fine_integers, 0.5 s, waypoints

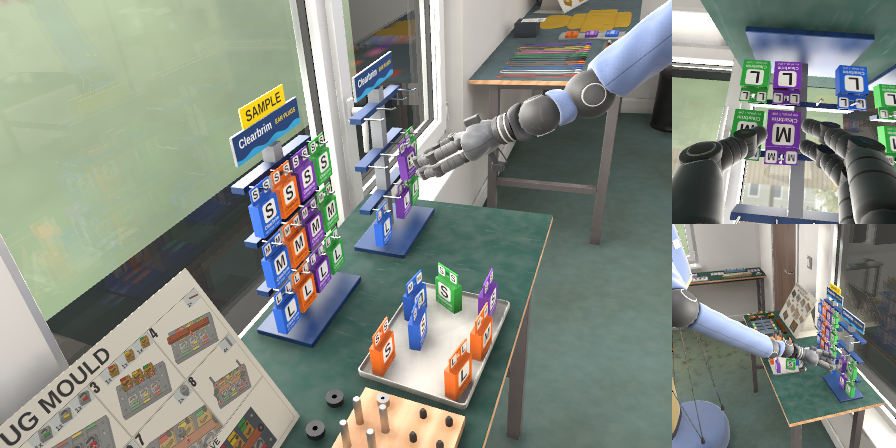R 878 -488 184, 89 12 -44, -14 99 -2, 43, tips 0 -33 177, 15 32 178, -15 32 178. Base. Camera 325 494 692, 57 -65 -50, -80 -59 -13
87775,-48843,18393,-1603,20226,697,4310,0,-3343,17667,1517,3226,17814,-1517,3208,17831,0,0,0

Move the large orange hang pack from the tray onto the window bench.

88141,-49088,20125,-3291,19843,562,2079,0,-2166,17661,1517,2090,17814,-1517,1976,17832,-1,3,-1
